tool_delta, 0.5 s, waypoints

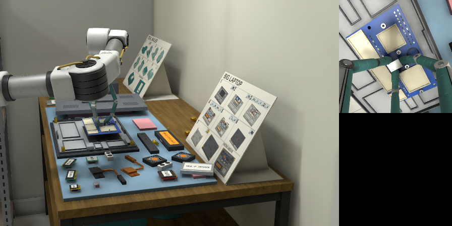R -240 489 1644, 0 100 0, 73 0 -69, 18, tips 0 -15 199, 13 7 199, -14 8 199. Base. Camera 553, 0 27 96, 100 -1 0

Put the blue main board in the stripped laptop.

R503500522500499499486t500512496i486493494m516489493
